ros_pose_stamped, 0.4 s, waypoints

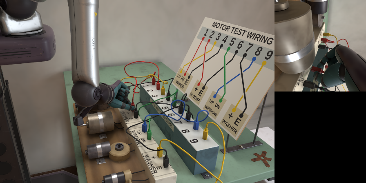R 375 -222 81, 81 0 -58, 2 100 4, 2, tips 17 36 123, 16 61 125, 7 45 62, -11 43 56, -22 42 51. Base. Camera 148 -930 489, 30 85 -43, 94 -33 0
pose: {position: {x: 0.3754, y: -0.2221, z: 0.0808}, orientation: {x: 0.021, y: 0.890, z: 0.013, w: 0.456}}
gripper: {position: 0.0019}
thumb: {thumb_x: 0.0170, thumb_y: 0.0357, thumb_z: 0.1232}
index: {index_x: 0.0157, index_y: 0.0606, index_z: 0.1245}
middle: {middle_x: 0.0068, middle_y: 0.0447, middle_z: 0.0623}
ring: {ring_x: -0.0105, ring_y: 0.0435, ring_z: 0.0559}
little: {little_x: -0.0222, little_y: 0.0423, little_z: 0.0507}
base: {forward: 0.0000, left: 0.0000, turn_left: 0.000}

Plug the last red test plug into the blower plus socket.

pose: {position: {x: 0.3779, y: -0.2209, z: 0.0988}, orientation: {x: 0.020, y: 0.890, z: 0.013, w: 0.456}}
gripper: {position: 0.0000}
thumb: {thumb_x: 0.0172, thumb_y: 0.0364, thumb_z: 0.1231}
index: {index_x: 0.0159, index_y: 0.0594, index_z: 0.1242}
middle: {middle_x: 0.0067, middle_y: 0.0453, middle_z: 0.0618}
ring: {ring_x: -0.0103, ring_y: 0.0433, ring_z: 0.0549}
little: {little_x: -0.0223, little_y: 0.0422, little_z: 0.0507}
base: {forward: 0.0001, left: 0.0002, turn_left: 0.000}
